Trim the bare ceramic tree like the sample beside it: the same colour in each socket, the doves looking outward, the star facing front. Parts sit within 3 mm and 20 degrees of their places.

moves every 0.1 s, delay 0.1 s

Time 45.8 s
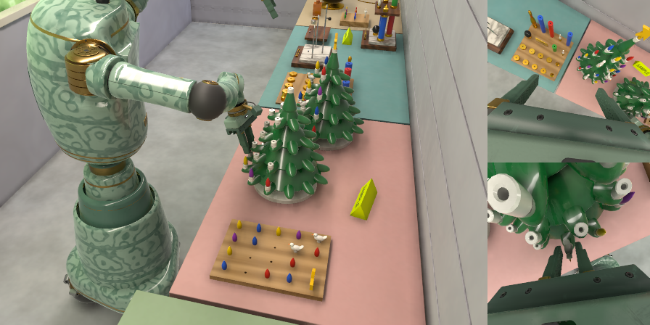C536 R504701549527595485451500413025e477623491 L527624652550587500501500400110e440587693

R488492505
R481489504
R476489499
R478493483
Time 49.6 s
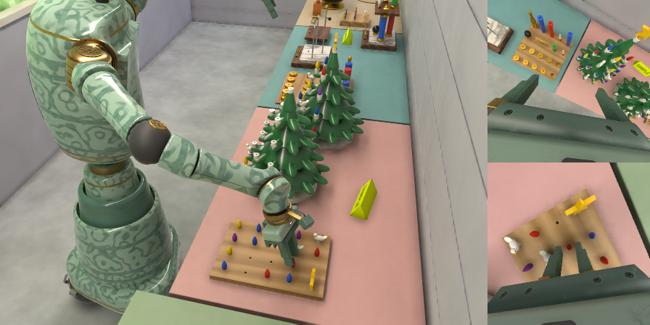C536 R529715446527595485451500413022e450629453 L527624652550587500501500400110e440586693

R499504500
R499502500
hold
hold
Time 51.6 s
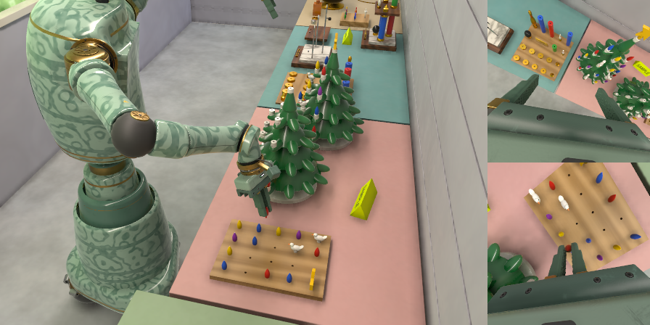C536 R511700479525595481439500420012e445618448 L527624652550587500501500400110e440587693

R474497548500504501500
R475497548500504501500
R475497547501504501500
R476497548501504500500
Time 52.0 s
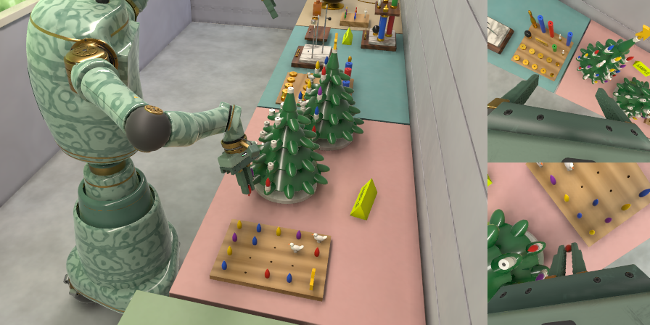C536 R500698500523595479435500424012e454619454 L527624652550587500501500400110e440587693

R478497548500505500500e531496530
R481497550500505500500
R486497549500504501500
R492497545501504501500
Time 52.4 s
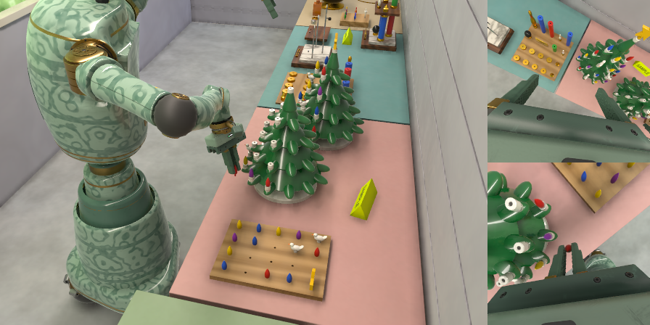C536 R491697522522595478430500429012e468617470 L527624653550587500501500400110e440586693

R497497541e525481545
R500498539500503501500e525449563
R507497541500504500500e519451570
R516495546500504500500e511478558
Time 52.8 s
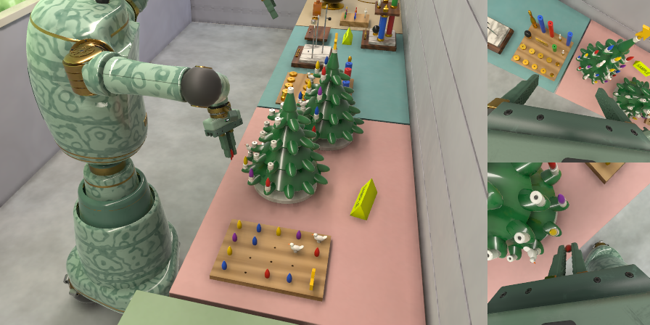C536 R491696540521595476426500433012e478602496 L527623652550587500501500400110e440587693

R522496546501504500500e507499547
R528496543501504500500e505507541
R532497538501504500500
R533498530500503500500
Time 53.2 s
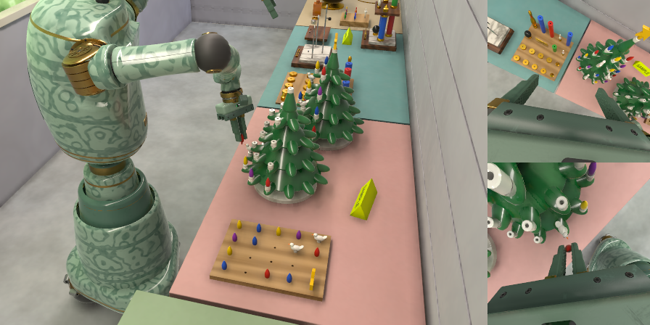C536 R502694560519595475422499438012e481604515 L527624652550587500501500400110e440587693

R530502512500503499500
R524506495501503499500
R517506488
R509504489500500500500
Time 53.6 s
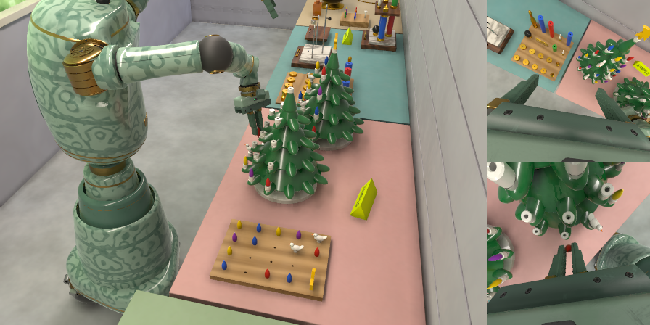C536 R514696564518595475419500442012e481608517 L527624653550587500501500400110e440587693

R504502494
R501501497
hold
hold
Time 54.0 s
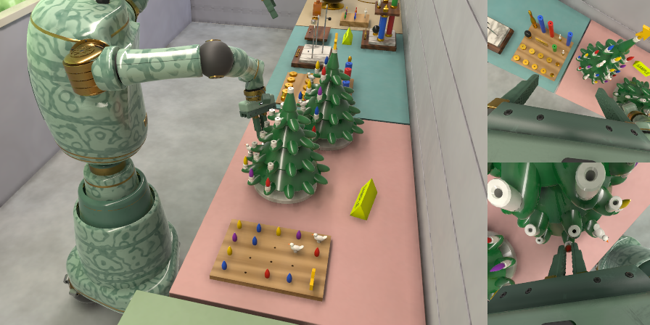C536 R515697562518595475419500442012e481609516 L527624653550587500501500400110e440587693

hold
hold
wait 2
R501500500
R501501500
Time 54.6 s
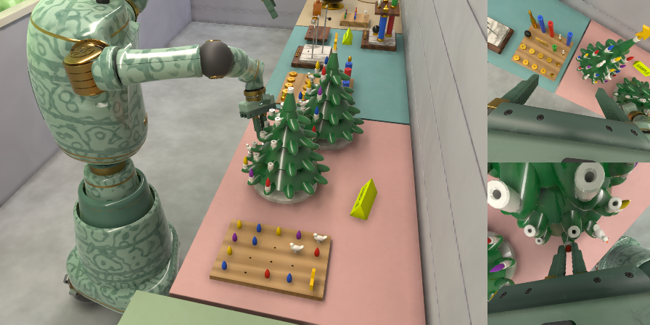C536 R516697561518595475419500442012e481609516 L527624653550587500501500400110e440587693

R501503500
R501504499
R500504499
R499505500
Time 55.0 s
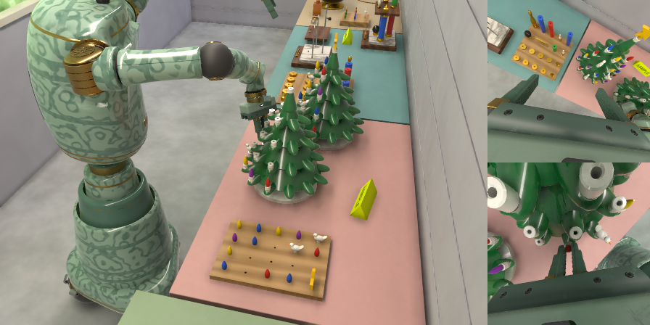C536 R516699561518595475419500442012e481610517 L527624653550587500501500400110e440587693

R499505500
R499504500
R499502500
hold
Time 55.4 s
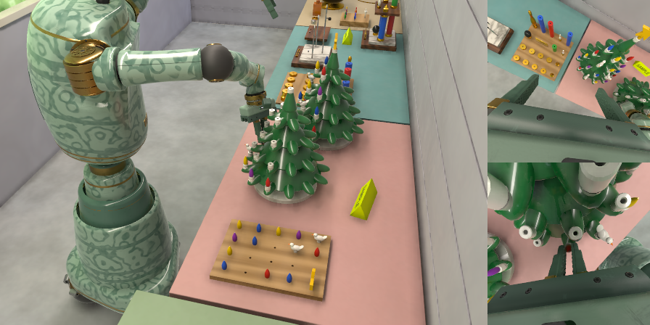C536 R516700561518595475419500442012e481612517 L527624652550587500501500400110e440587693

hold
R499500500500500500511
hold
hold
hold
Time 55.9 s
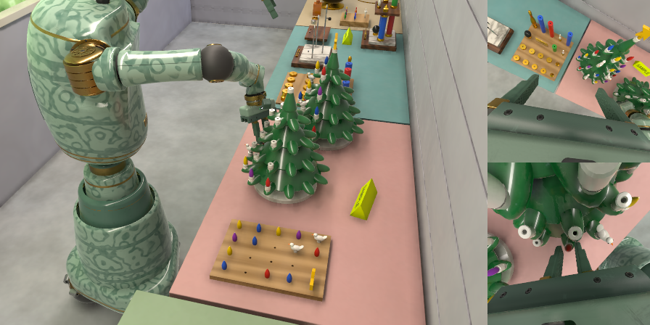C536 R516701561518595475419500442023e481612517 L527624653550587500501500400110e440587693

R499498502
R496494506
R491491509500499500500
R483488510500496500500
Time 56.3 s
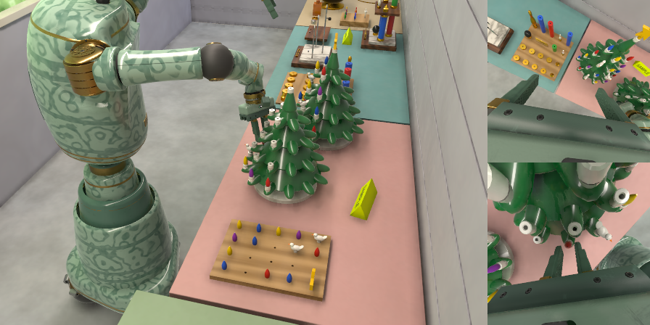C536 R514699564518595475419500441023e481610518 L527624653550587500501500400110e440587693

R476488504500493500500
R468493489500491500500
R463499474500490500500
R464502463500489500500
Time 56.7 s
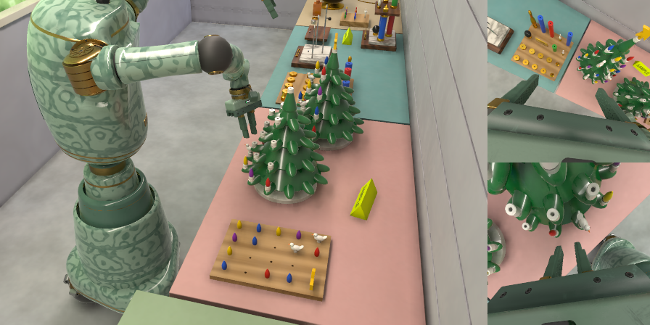C536 R501696560522595478427500431023e481604511 L527624653550587500501500400110e440587693

R469503456500489500500
R476503452500489501500
R483503449500489501500e486505443
R491503448500489500500e478519432
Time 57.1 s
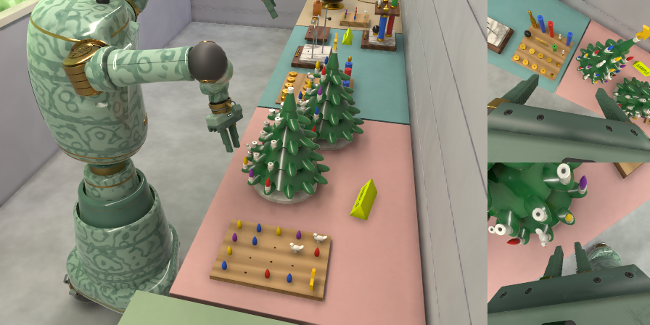C536 R490697539525595482441500420023e477603489 L527624653550587500501500400110e440587693

R498503447500489500503e469525429
R506503447499489500500e462525434
R512503447499489500500e458519444
R517503448499489499500
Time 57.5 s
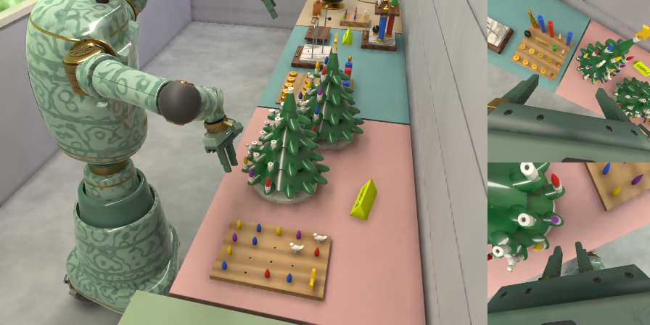C536 R492699516527595486455500411026e460613461 L527624652550587500501500400110e440587693

R520503450500489499500
R521503451500489500500
R522503451499489500500
R522503452499489499500
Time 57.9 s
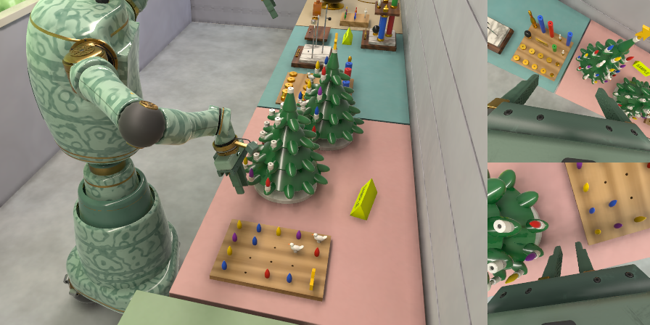C536 R501700494529595491471500404026e445615448 L527624652550587500501500400110e440587693

R520505455500490499500
R516511465500492500500
R511517476499494500500
R506517489e504502502
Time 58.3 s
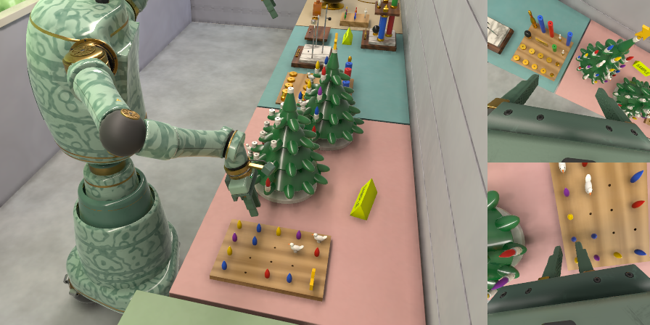C536 R508705478530595495483500402026e439617445 L527624652550587500501500400110e440587693

R501513497e506501503
R500506500
R500502500
hold
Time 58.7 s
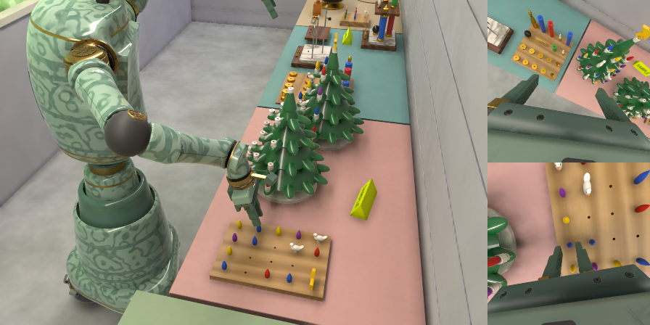C536 R509709477530595495483500401026e441618445 L527624652550587500501500400110e440587693

hold
hold
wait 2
R499504500
R500509500500500500497
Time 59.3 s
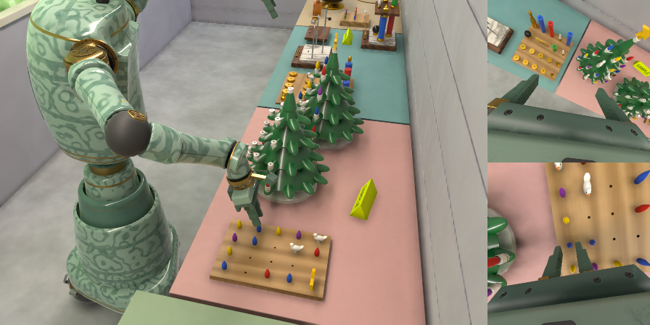C536 R509710477530595494483500401026e441618446 L527624652550587500501500400110e440587693

R500514500
R500516500500500500497
R500513500
R499509500500500500492
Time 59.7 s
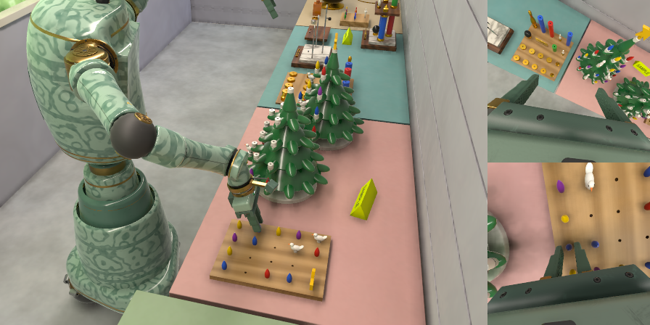C536 R509716477530595494483500401022e444620447 L527624652550587500501500400110e440587693

R499505500
hold
R500500500
R500499500500500500493
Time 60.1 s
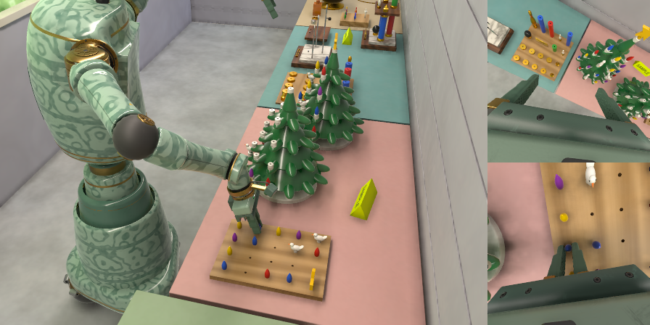C536 R509718477530595494483500401014e444621447 L527624652550587500501500400110e440587693

hold
hold
R499494500
R499485500
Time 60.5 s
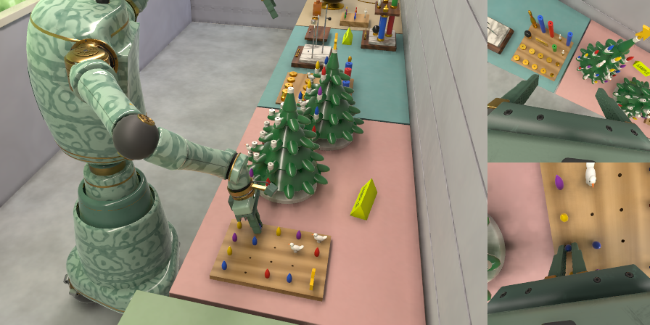C536 R509717477530595494483500401012e444621447 L527624652550587500501500400110e440587693

R499474501500503500500
R498466503500506500500
R493469513500509500500
R488478524500510500500
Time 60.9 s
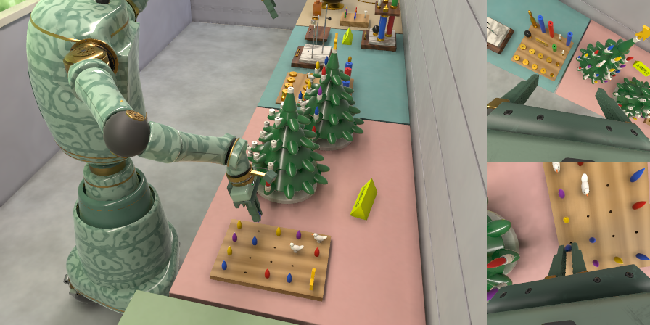C536 R507704479530595492475500403012e440617445 L527624652550587500501500400110e440587693

R483488536500511500500
R479494543500512500500
R477496546500512500500
R477496547501512501500
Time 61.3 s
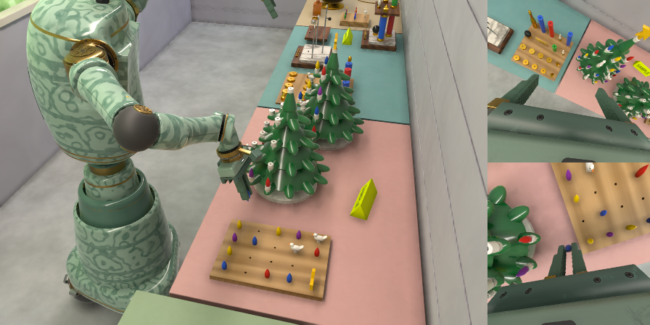C536 R499700497529595487459500409012e448616450 L527624652550587500501500400110e440587693

R478496547501512501500e534496528
R479497548500512500500e538494535
R482496549500513500500
R486496550501513501500
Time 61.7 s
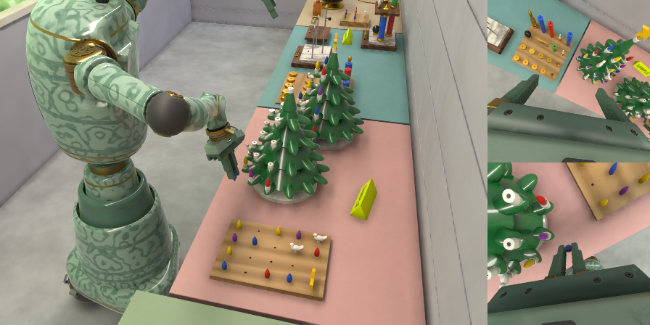C536 R490699519526595482443500418012e464614465 L527624652550587500501500400110e440586693

R493496551501512501500
R499496551500512500500e531490558
R503497549500511501500e526459574
R508497545500511501500e516444583
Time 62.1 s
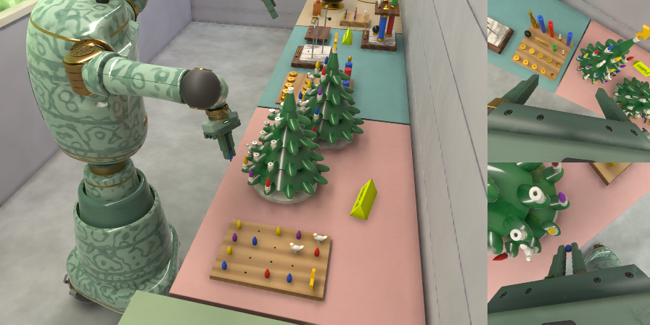C536 R489698541521595478429499430012e478606492 L527624652550587500501500400110e440586693

R518494542500512500500e505464569 Le498498500
R524495543501512500500e502492551
R531495541501511500500e502508539
R535496537500511499500
